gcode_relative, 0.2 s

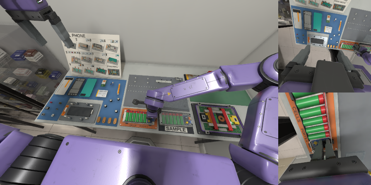R 306 -34 837, 0 0 -100, 100 4 0, 12. L 406 346 1199, 0 0 -100, 0 -100 0, 94. Base. Head 7 58. Camera 119 9 1382, 53 7 -85, 12 -99 0

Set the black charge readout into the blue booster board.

T1 G91 G1 X0.0 Y0.1 Z-0.6 A0.0 B0.0 C0.0 S0.0
